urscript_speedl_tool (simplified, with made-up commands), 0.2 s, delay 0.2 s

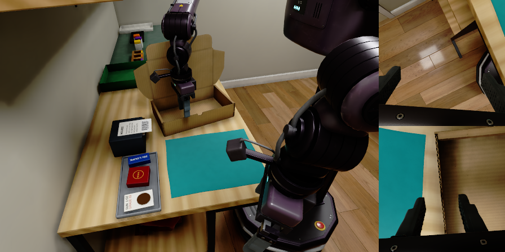R -46 451 669, 0 100 0, -36 0 93, 44. L 100 386 218, -23 97 9, 38 0 93, 110. Base. Camera 548, -4 62 79, 100 6 0

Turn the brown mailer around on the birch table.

right: speedl(in_tool([-0.002, 0.001, 0.064, 0.00, 0.00, 0.00]), a=5)
right: rq_move(159)
left: speedl(in_tool([0.000, 0.000, 0.000, 0.00, 0.00, 0.00]), a=5)
left: rq_move(0)
set_base([0.000, 0.000, 0.00])
